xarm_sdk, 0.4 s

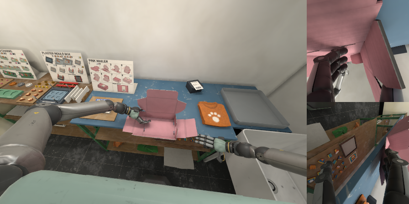R 420 -298 809, 31 72 -62, 6 63 77, 126, tips 0 -76 145, 23 74 147, 0 74 147, -23 72 147. L 559 92 863, 8 -86 -49, 97 -5 25, 52, tips 0 36 145, 23 -33 147, 0 -34 146, -23 -34 147. Base. Head 6 49. Camera 130 7 1539, 65 7 -75, 10 -99 0
right.set_servo_cartesian([420.0, -298.4, 809.3, 128.7, 8.5, 163.8])
right.set_gripper_position(850)
right.move_thumb(0.0, -75.7, 145.3)
right.move_index(23.0, 73.7, 146.8)
right.move_middle(0.0, 73.8, 146.7)
right.move_ring(-23.0, 72.5, 146.8)
left.set_servo_cartesian([559.0, 91.9, 863.2, 152.9, 56.2, 63.9])
left.set_gripper_position(353)
left.move_thumb(0.0, 36.1, 145.1)
left.move_index(23.0, -33.5, 146.8)
left.move_middle(0.0, -34.0, 146.5)
left.move_ring(-23.0, -34.2, 146.7)
base.move(0.0, 0.0, 0.0)
head.move(6.0, 48.9)

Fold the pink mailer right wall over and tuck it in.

right.set_servo_cartesian([427.5, -287.5, 853.2, 134.9, 6.1, 175.3])
right.move_thumb(0.0, -75.6, 145.3)
right.move_index(23.0, 73.9, 146.1)
right.move_ring(-23.0, 74.6, 146.4)
left.set_servo_cartesian([558.0, 92.2, 855.4, 152.2, 55.7, 63.4])
left.set_gripper_position(332)
left.move_thumb(0.0, 32.9, 144.5)
left.move_index(23.0, -37.8, 148.3)
left.move_middle(0.0, -34.5, 147.0)
left.move_ring(-23.0, -34.6, 146.8)
head.move(6.1, 48.9)
